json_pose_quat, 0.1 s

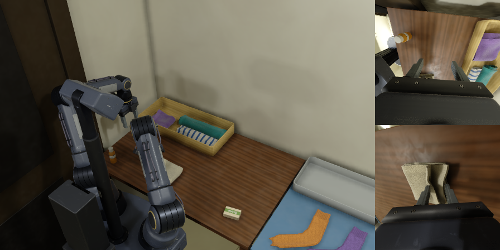R 391 117 41, 0 -31 -95, -4 95 -31, 37. L 456 331 185, 0 -6 -100, 100 0 0, 72. Base. Camera -607 -828 1376, 62 47 -63, 57 -82 -5
{"right": {"position": [0.391, 0.117, 0.041], "rotation": [0.004, 0.017, -0.987, 0.157], "gripper": 0.037}, "left": {"position": [0.456, 0.331, 0.185], "rotation": [0.021, 0.708, 0.705, -0.019], "gripper": 0.072}, "base": [0.000, 0.000, 0.000]}

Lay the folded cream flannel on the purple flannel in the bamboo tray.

{"right": {"position": [0.391, 0.130, 0.042], "rotation": [0.004, 0.017, -0.991, 0.131]}}
